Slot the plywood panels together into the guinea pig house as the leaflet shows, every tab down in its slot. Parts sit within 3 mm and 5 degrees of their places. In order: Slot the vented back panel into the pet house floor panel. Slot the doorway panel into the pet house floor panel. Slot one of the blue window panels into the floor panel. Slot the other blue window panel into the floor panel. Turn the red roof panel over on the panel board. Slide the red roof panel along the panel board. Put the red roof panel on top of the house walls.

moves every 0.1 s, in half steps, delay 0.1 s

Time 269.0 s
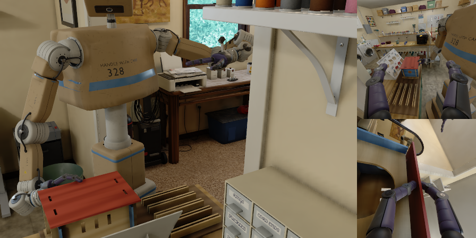C521 R416652502591460492464412531000t500493645i500509647e364622543 L521568583421513440440505580126t500575646i500426647e547576667

R500502502e500500496
R500502502e498498496
R500504502e503498494
R498504502
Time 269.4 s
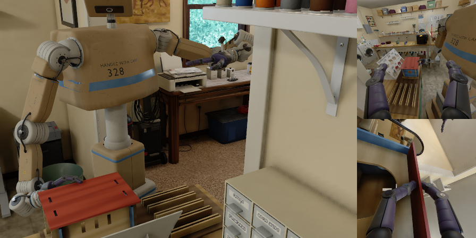C521 R416654503591460492464412531000t500493645i500509647e364622542 L521568583421513440440505580126t500575646i500426647e547576667

R500506500t500518492i500458464
R500506502
R500504502e507500493
Re500498496
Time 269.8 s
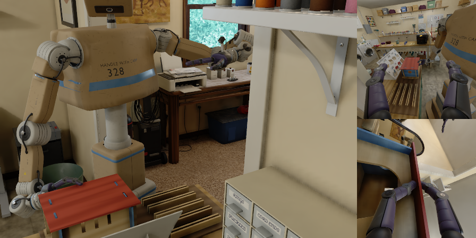C521 R416656502591460492464412531000t500492645i500509647e367622541 L521568583421513440440505580126t500575646i500426647e547576667

R498498502
hold
hold
R500498502500500500500t500514494i500465475
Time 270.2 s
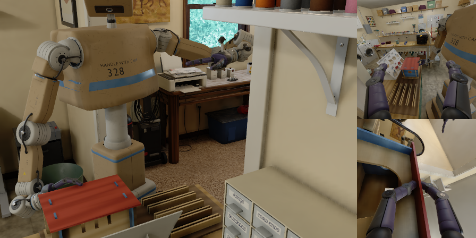C521 R416656502591460492464412531000t500493645i500509647e367622540 L521568583421513440440505580126t500575646i500426647e547576667

Rt500505498i500486493
Rt500499500i500501500
Rt500496500i500503500
Rt500494500i500504499
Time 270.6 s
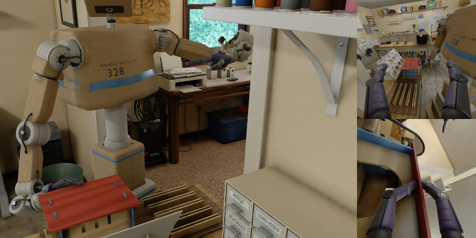C521 R416656502592460492464412531004t500491645i500512648e367622540 L521568583421513440440505580126t500575646i500426647e547576667

Rt500493501i500504499
Rt500494501i500503499
Rt500494501i500501499
R498498504t500495501
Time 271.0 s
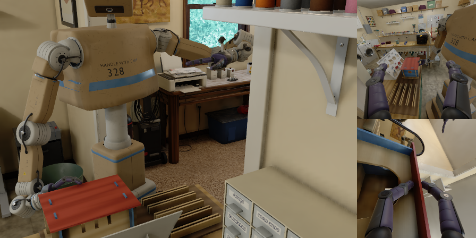C521 R416656503591460492464412531014t500485645i500515647e367622540 L521568583421513440440505580126t500575646i500426647e547576667

R490498515i500499500e483498512
R483496528e465494522
R473494541t500501500e458492534
R468494549t500495500i500508500e460492538
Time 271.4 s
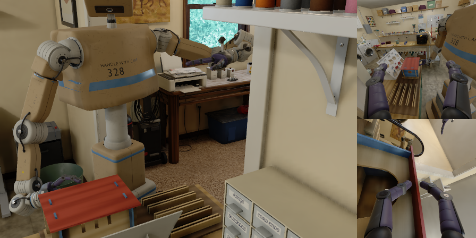C521 R414656506591460492464412531017t500481646i500515647e363621543 L521568583421513440440505580126t500575646i500426647e547576667

R458490552t500485500i500518500
R448482551
R443478544
R443478540500500498500
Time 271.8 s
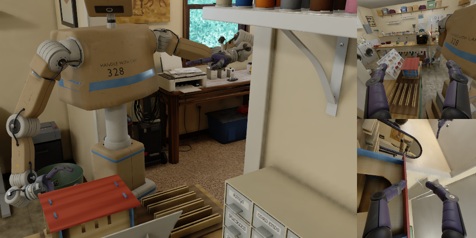C521 R405653516592461492465412531045t500468646i500530647e354619551 L521568583421513440440505580126t500575646i500426647e547576667

R456482531
R467486523
R483490512
hold
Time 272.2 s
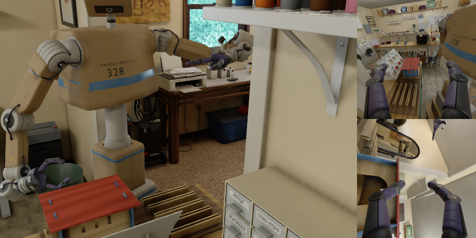C521 R397650521591460492464412531049t500467646i500533647e346615557 L521568583421513440440505580126t500575646i500426647e547576667

hold
hold
hold
hold
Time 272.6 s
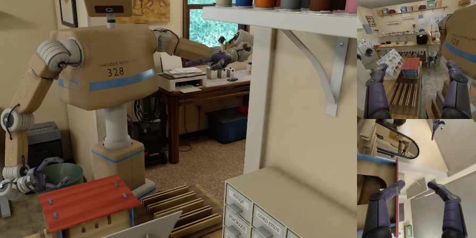C521 R397650521591460492464412531049t500467646i500533647e346615557 L521568583421513440440505580126t500575646i500426647e547576667

hold
hold
hold
hold
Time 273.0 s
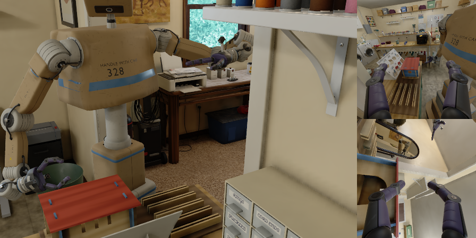C521 R397650521591460492464412531049t500467646i500533647e346615557 L521568583421513440440505580126t500575646i500426647e547576667

done
